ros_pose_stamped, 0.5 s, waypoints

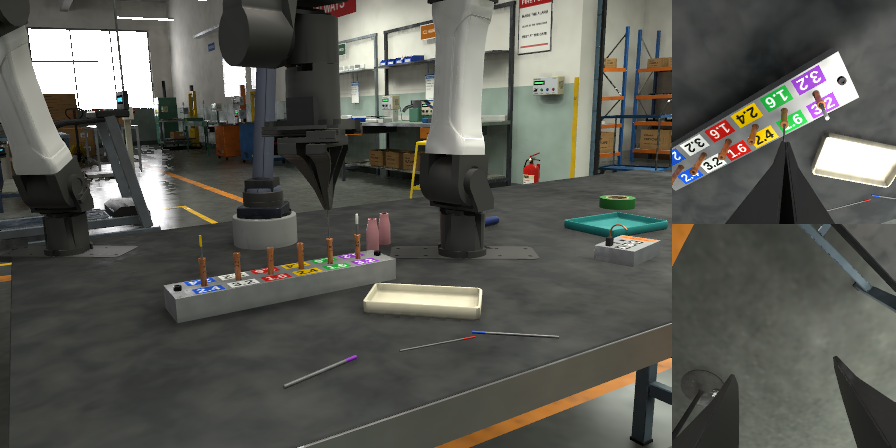R 393 -297 123, 3 -4 -100, 3 100 -4, 75. L 213 137 102, 4 0 -100, 10 99 1, 0. Camera 868 246 208, -97 -15 -20, -14 99 -3
right_pose: {position: {x: 0.3927, y: -0.2967, z: 0.1228}, orientation: {x: 0.016, y: 1.000, z: -0.020, w: 0.015}}
right_gripper: {position: 0.0750}
left_pose: {position: {x: 0.2134, y: 0.1370, z: 0.1023}, orientation: {x: 0.051, y: 0.999, z: 0.003, w: 0.020}}
left_gripper: {position: 0.0005}

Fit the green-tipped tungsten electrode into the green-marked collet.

right_pose: {position: {x: 0.3927, y: -0.2967, z: 0.1228}, orientation: {x: 0.015, y: 1.000, z: -0.020, w: 0.015}}
left_pose: {position: {x: 0.2126, y: 0.1376, z: 0.0727}, orientation: {x: 0.050, y: 0.998, z: -0.001, w: 0.025}}
left_gripper: {position: 0.0000}
